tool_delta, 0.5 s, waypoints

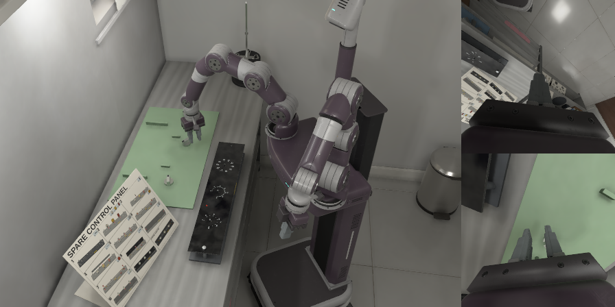R -207 1408 1572, 1 100 -2, -90 0 -44, 28. L 130 1163 852, -20 98 -7, 34 0 -94, 0. Base. Camera 2309, -2 69 72, 100 3 0

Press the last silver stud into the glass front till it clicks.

R324438509500499491500 L500499500500500500500 B500500500
